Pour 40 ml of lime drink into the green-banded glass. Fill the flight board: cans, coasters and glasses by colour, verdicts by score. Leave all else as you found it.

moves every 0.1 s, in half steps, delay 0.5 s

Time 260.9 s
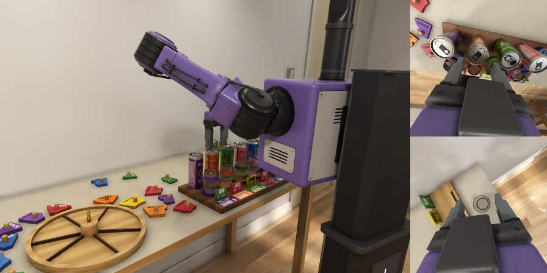C514 R565593644480581555594500534073e626525550 L514580510500600500572500569066e469499444

R503544499
R504564498
R503568499
R502558501
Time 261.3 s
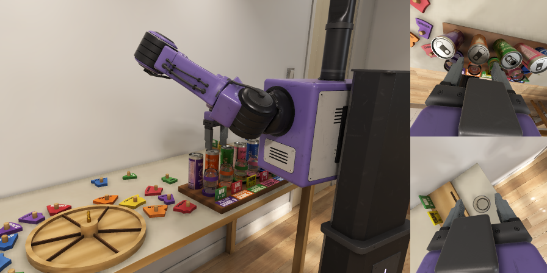C514 R565593644480581555594500535073e626525550 L514580510500600500572501569066e469499444

R500546500
R500526500
hold
hold
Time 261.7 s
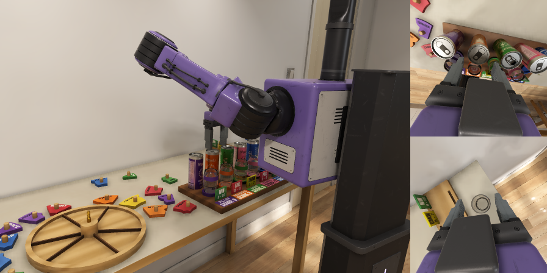C514 R565599643479581555594500535073e625528550 L514580510499600500572501569066e469499444

hold
R500500500500500500494
hold
R500500500500500500494
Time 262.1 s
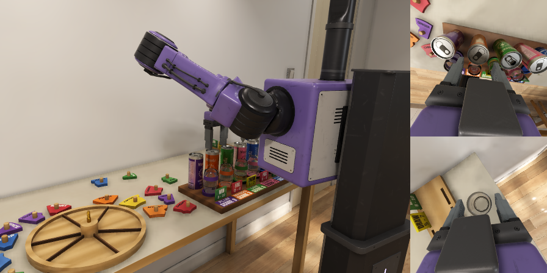C514 R565608644479581555594500535073e623533550 L514580510500600500572501569066e469499444

hold
R501500498500500500494
hold
R500498500500500500494
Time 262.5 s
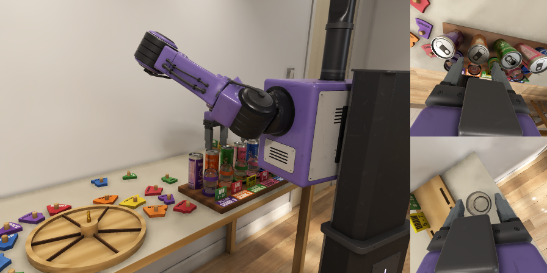C514 R566608644479581555594500535068e622534550 L514580510500600500572501569066e469499444

hold
R500498500500500500494
hold
R500496500
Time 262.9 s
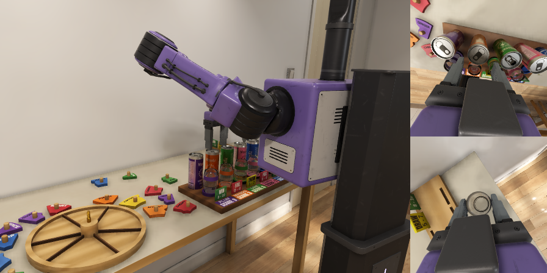C514 R566608644479581555594500535056e622534550 L514580510500600500572501569066e469499444

R500480500
R498458499
R500426493500498500500e528452505
R500402483500494500500e545434501
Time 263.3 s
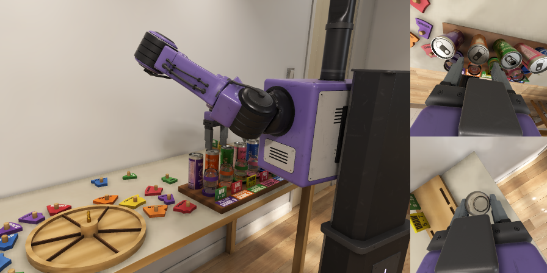C514 R566608644479581555594500535051e622533550 L514580510500600500572501569066e469499444

R500396454500486500500e569416498
R501406421500476500500e590410491
R500428389500466500500e605416484
R501446370500460500500e608434479
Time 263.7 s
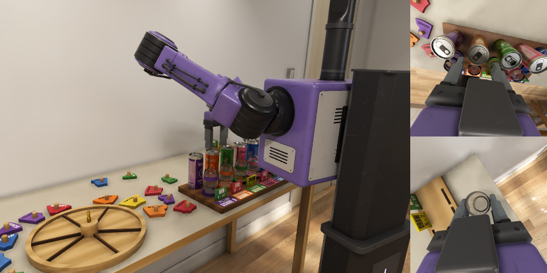C514 R566606644480581555594500535051e623532550 L514580510500600500572501569066e469499444

R500462360498456499500
R500466357498454499500
R500468357498454499500
R501468356498454499500e588490470
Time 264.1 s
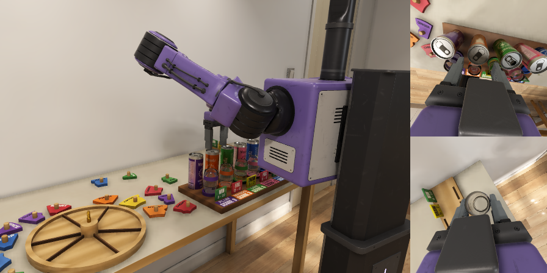C514 R566590638476581554591500541051e633519550 L514580510500600500572501569066e469499444

R499468355497454501500e583500470
R501468356497454501500e579508469
R501468356497454501500e572510469
R501470356498454499500e563512470
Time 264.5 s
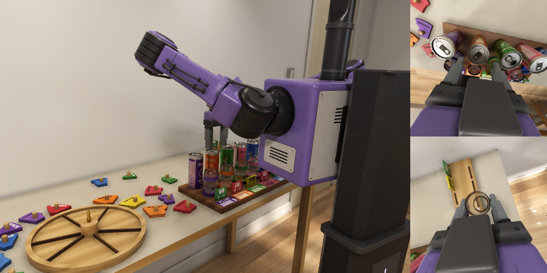C514 R566581616464581547579500561051e651509546 L514580510500600500572501569066e469499444

R502470354498454499500e558514472
R502472354500454500500e552516473
R502482354500454500500e546518475
R503502357498456499500e533522484
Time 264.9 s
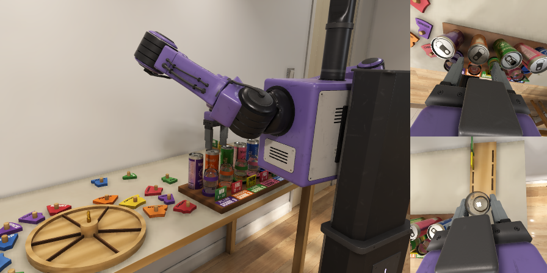C514 R566576592453581536561500579051e665507540 L514580510500600500572501569066e469499444

R504540372498460499500e520524492
R503576396498468499500e509528504
R503610432497478501500
R501624462497488501500
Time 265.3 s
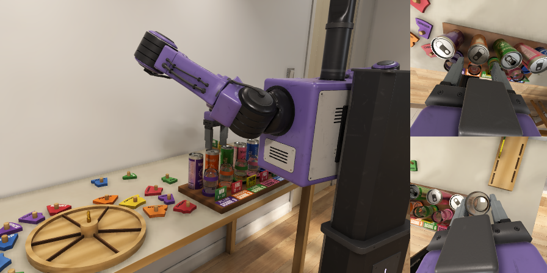C514 R566571568446581523538500592051e676509535 L514580510500600500572501569066e469499444

R501618484
R500600493500498500500
R501564496
R501532498
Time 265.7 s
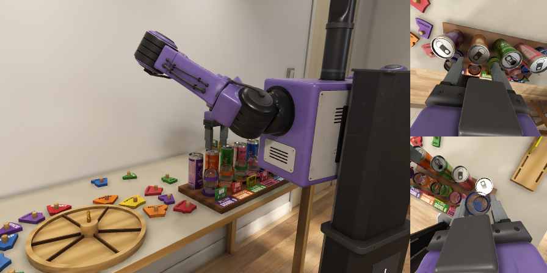C514 R567575546442581510516499599051e680513533 L514580510500600500572501569066e469499444

hold
hold
hold
R506500499
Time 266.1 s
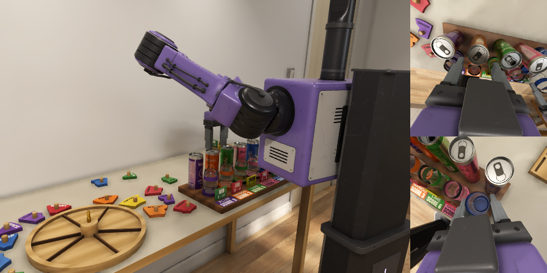C514 R566594542442581506510501599051e676517537 L514580510499600500572501569066e469499444

R510500500
R510504500
R506510499
R503518499
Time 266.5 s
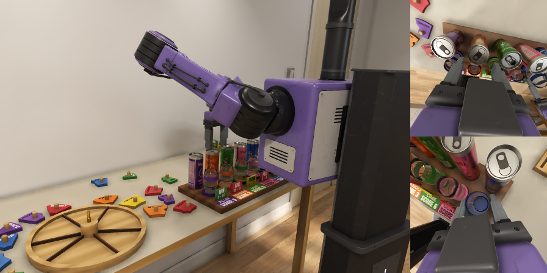C514 R567598541442581506510500599051e675518539 L514580510499600500572501569066e469499444

R500524500
R500522500
R500516500
hold
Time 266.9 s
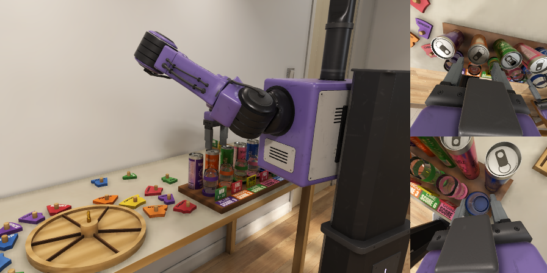C514 R568599541442581506511500599051e676519538 L514580510500600500572501569066e469499444

hold
hold
R500500500500500500515
hold
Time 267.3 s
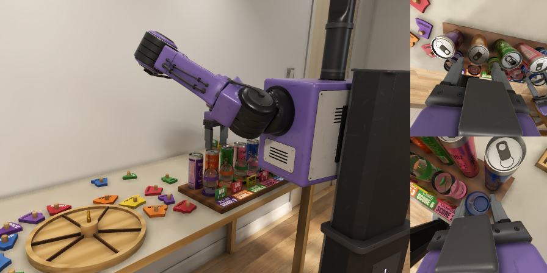C514 R568602541442581506510500599051e675520539 L514580510500600500572501569066e469499444

hold
hold
R500496500
R500476500
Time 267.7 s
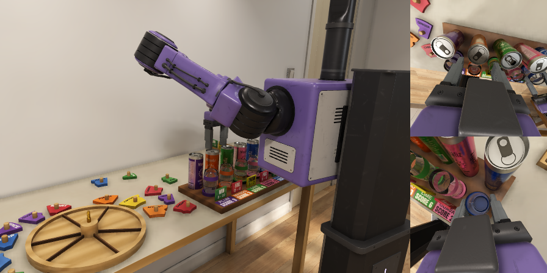C514 R568603541442581506510500599051e675520539 L514580510500600500572501569066e469499444

R500450500
R501424498e527484477
R499410497e528484476
R499404497
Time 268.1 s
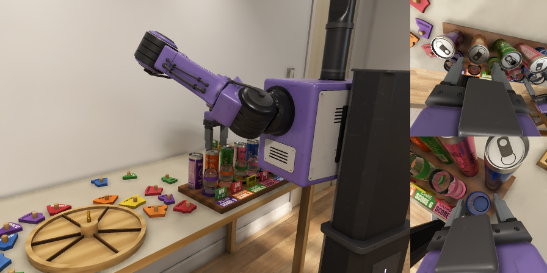C514 R568603541442581506510501599066e675520539 L514580510500600500572501569066e469499444

R498408499
R500434500
hold
hold
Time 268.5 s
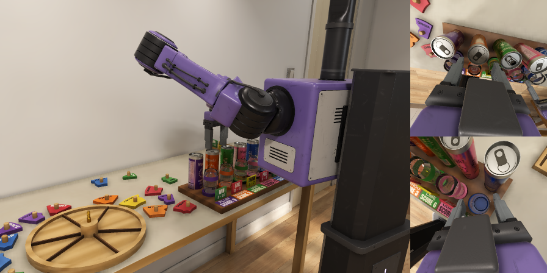C514 R568597542442581506511500599066e677518537 L514580510500600500572501569066e469499444

hold
hold
hold
R498488499500500500528 L498500499500500500528
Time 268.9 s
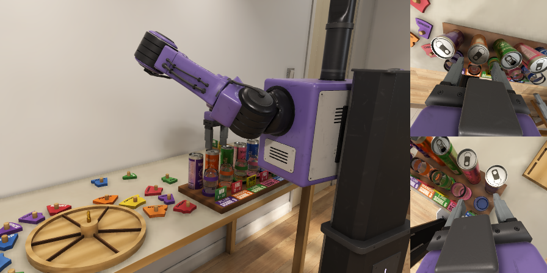C514 R568581541442581506511500599066e681516533 L514580510500600500572501569066e469499444

R498478499
R498478499
hold
hold
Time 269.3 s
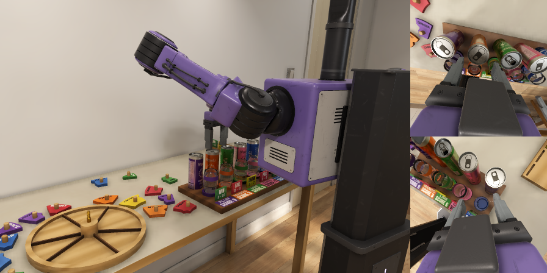C514 R568580541442581506510501599066e682515533 L514580510500600500572501569066e469499444

R500498500
hold
hold
hold
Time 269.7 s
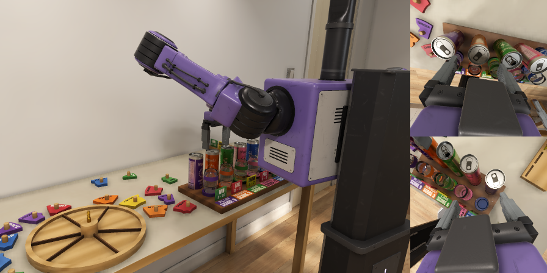C514 R568578541442581506510501599094e682515532 L514580510500600500572501569094e469499444

hold
hold
hold
hold
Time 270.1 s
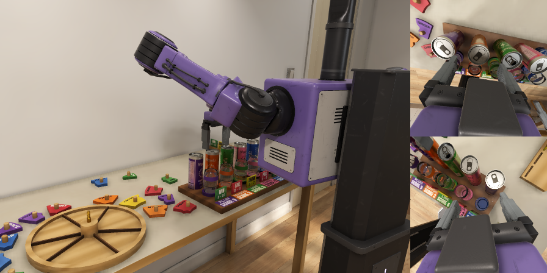C514 R568577541442581506510501599094e682515532 L514580510500600500572501569094e469499444

hold
hold
hold
hold
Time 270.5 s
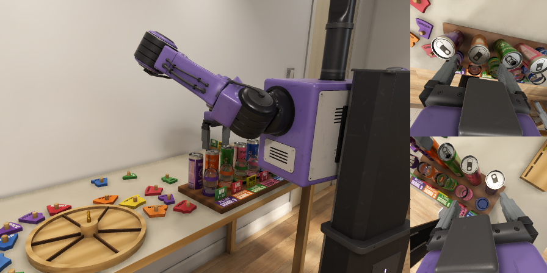C514 R568577541442581506510501599094e682515532 L514580510500600500572501569094e469499444

hold
hold
hold
hold
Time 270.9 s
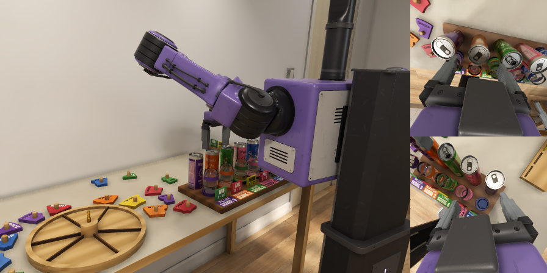C514 R568577541442581506510501599094e682515532 L514580510500600500572501569094e469499444

hold
hold
hold
hold
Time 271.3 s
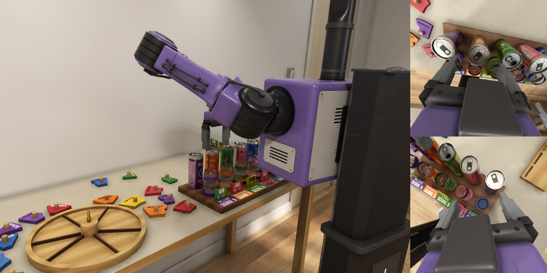C514 R568577541442581506510501599094e682515532 L514580510500600500572501569094e469499444

hold
hold
hold
hold
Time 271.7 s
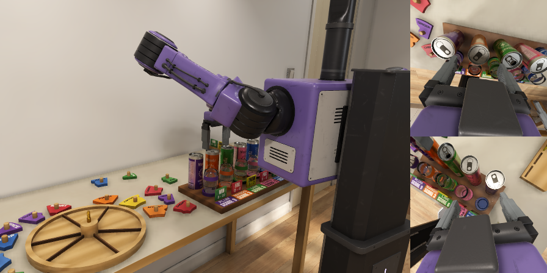C514 R568577541442581506510501599094e682515532 L514580510500600500572501569094e469499444

done
